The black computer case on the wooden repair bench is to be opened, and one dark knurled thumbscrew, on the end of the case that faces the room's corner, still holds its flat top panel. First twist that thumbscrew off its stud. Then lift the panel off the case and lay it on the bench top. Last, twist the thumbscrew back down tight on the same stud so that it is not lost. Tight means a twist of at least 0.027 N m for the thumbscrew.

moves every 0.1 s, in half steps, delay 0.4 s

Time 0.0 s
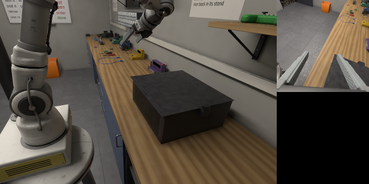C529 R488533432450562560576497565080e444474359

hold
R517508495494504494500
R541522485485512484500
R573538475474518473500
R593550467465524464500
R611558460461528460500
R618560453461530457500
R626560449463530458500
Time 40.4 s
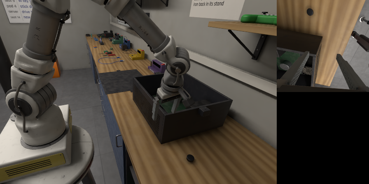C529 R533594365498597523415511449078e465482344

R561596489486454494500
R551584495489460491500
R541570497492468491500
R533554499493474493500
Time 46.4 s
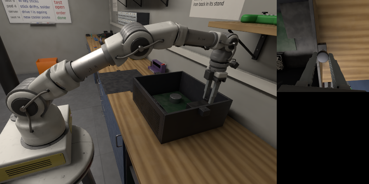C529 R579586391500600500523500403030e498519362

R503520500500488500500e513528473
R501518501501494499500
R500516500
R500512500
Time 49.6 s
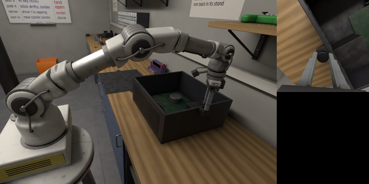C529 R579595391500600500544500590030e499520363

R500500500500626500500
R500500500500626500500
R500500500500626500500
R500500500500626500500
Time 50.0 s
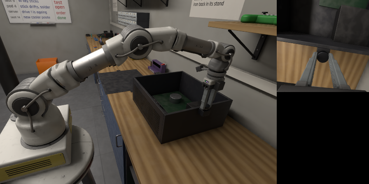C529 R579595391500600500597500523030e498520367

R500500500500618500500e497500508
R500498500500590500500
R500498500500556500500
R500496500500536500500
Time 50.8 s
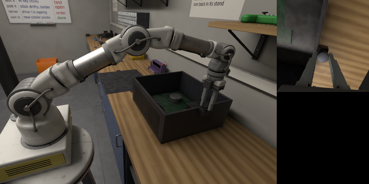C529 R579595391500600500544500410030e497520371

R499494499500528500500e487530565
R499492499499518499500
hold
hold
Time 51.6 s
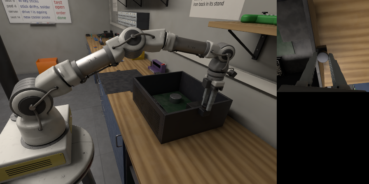C529 R579595391500600500515500401030e494524383

R500502500500380500500
R500500500500376500500e503496492
R500500500500374500500
R500500500500374500500
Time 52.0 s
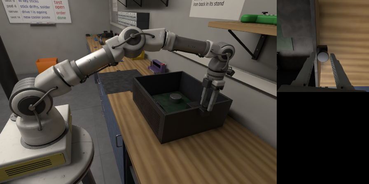C529 R579595391500600500536500407040e494524383

R500500500500374500500
R500500500500374500500
R500500500500374500500
R500500500500374500500
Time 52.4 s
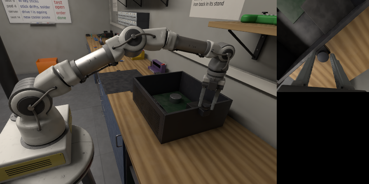C529 R579595391500600500594500466040e494523381

R500500500500374500500
R500500500500374500500
R500500500500372500500
R500500500500374500500
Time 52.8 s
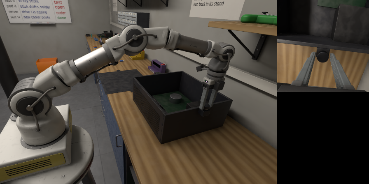C529 R579595391500600500587500550040e495521378

R500500500500374500500
R501500499500376500500
R500500500500374500500
R500500500500372500500
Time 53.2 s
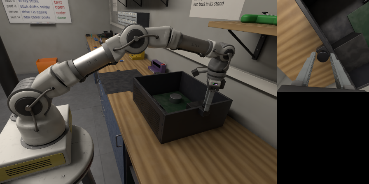C529 R579595391500600500506500600040e496520373

R500500500500374500500
R500500500500374500500e502500490
R500500500500376500500
R500500500500374500500
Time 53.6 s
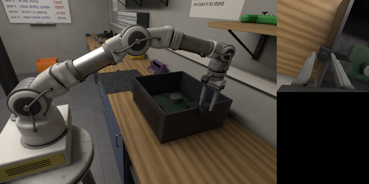C529 R579595391500600500435500576040e497520371

R500500500500374500500
R500500500500374500500
R500500500500374500500
R500500500500372500500
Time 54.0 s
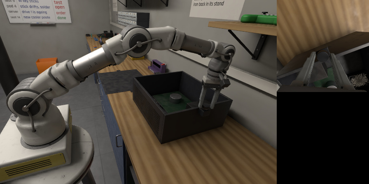C529 R579595391500600500401500489040e498520367

R499500499500374500500
R499502501500380500500
R500500500501410499500
R500500500500446500500
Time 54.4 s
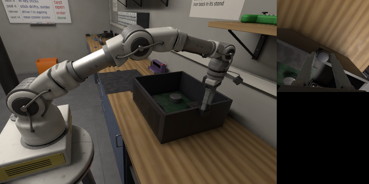C529 R579595391500600500445500417040e499520364

R500498500500464500500
R500500500500470500500
R500502500500470500500
R499502499500470500500e509508475
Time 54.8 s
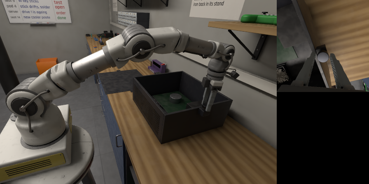C529 R579595391500600500506500400040e499520362

R499502501500470500500e518522452
R500500500500472500493e524536441
R503498500500480500500
Re507516482
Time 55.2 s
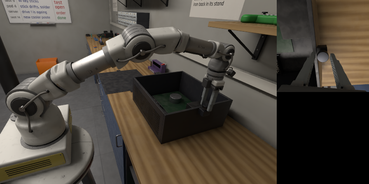C529 R579595391500600500524500403040e499520361

R501498501501498499493
hold
hold
R500500500500504500493
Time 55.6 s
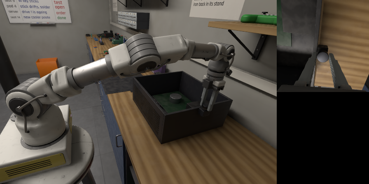C529 R579595390500600500540500408033e503526352

R500500500500540500500
R500500500500586500500
R500500500500616500500
R500500500500624500500
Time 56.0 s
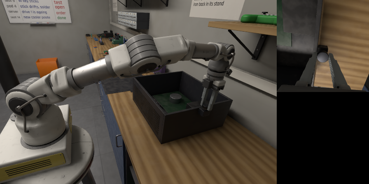C529 R579595391500600500540500408030e503526351

R499500501500626500500
R499500501500626500500
R499500501500624500500
R499500501500626500500
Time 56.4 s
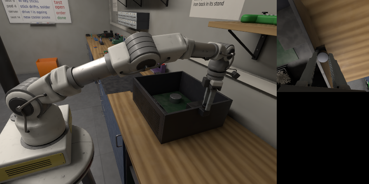C529 R579595391500600500472500404030e502524353

R499500501500628500500e497496506
R499500501500626500500
R500500500501624499500
R500500500500626500500
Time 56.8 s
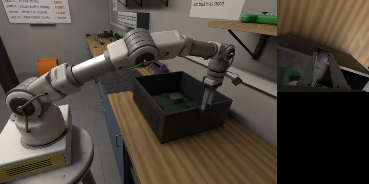C529 R579595390500600500408500460030e501522356

R500500500500628500500
R500500500500626500500
R500500500500628500500
R500500500500626500500
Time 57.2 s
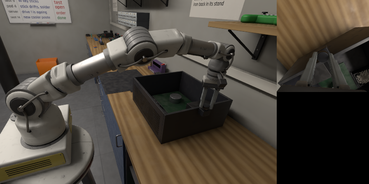C529 R579595390500600500406500534030e501522357

R500500500500626500500
R500500500500626500500
R500500500500628500500
R500500500500626500500
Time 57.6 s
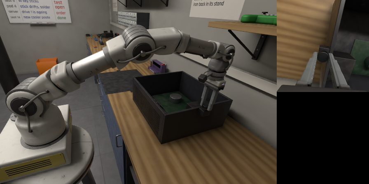C529 R579595391500600500476500597030e499520361

R500500500500626500500
R500500500500624500500
R500500500500626500500
R500500500500626500500
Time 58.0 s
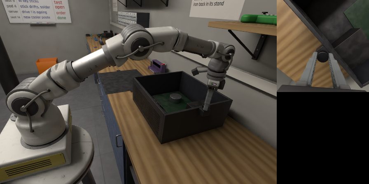C529 R579595391500600500560500580030e498519365

R500500500500626500500
R500500500500628500500
R500500500500626500500e498502510
R500500500500622500500
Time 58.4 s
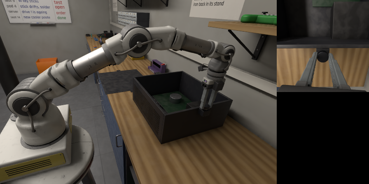C529 R579595391500600500598500518030e497519367

R500500500500596500500
R500500500500562500500
R500500500500540500504
R500500500500534500500
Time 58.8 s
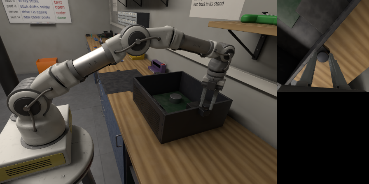C529 R579595391500600500577500436030e497519370

R499502499500534500500
R499502499499534501500e494510531
R499504499499534501500e489522555
R500502500499532501500e487536568
